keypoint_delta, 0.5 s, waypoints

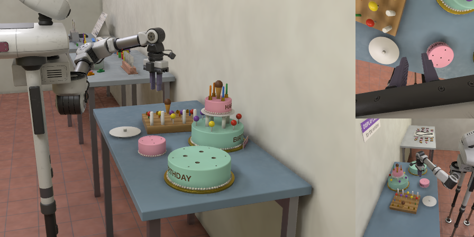R -95 466 1905, -1 100 -1, 73 0 -69, 28. Base. Camera 709, 0 30 95, 100 0 0

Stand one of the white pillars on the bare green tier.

R513530572500500499505500504 B500500500
